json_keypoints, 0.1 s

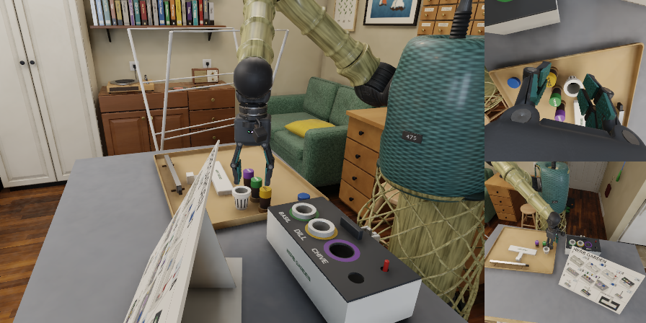R 735 -108 978, 0 1 -100, 73 -69 -1, 60. Base. Camera 1183 454 1317, -55 -74 -39, -80 60 0
{"arm": {"points": [735.0, -109.2, 1098.3, 705.5, -80.3, 978.7, 763.7, -135.4, 977.9]}, "base": [0.0, 0.0, 0.000]}

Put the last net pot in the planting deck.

{"arm": {"points": [733.9, -147.6, 1082.4, 706.8, -116.9, 962.7, 760.5, -176.4, 962.1]}, "base": [0.1, 0.0, 0.000]}
